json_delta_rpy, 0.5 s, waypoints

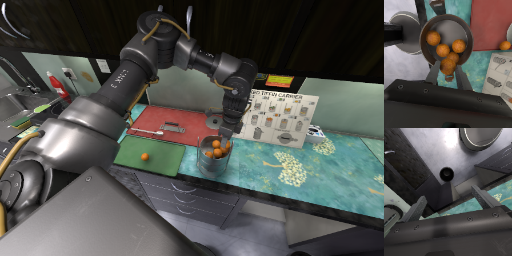R 355 -524 327, 0 0 -100, 0 100 0, 110. L 521 133 209, 0 0 -100, 100 5 0, 37. Base. Head 33 44. Camera 119 44 658, 61 39 -69, 54 -84 0

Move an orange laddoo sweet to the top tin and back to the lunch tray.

{"right": {"position": {"x": -0.3, "y": 0.1, "z": 0.2}}, "left": {"position": {"x": 1.1, "y": 0.9, "z": -36.8}, "rotation": {"roll": 0.0, "pitch": 0.0, "yaw": -2.7}, "grip": 0.31}, "head": {"pan": -0.3, "tilt": 0.1}}
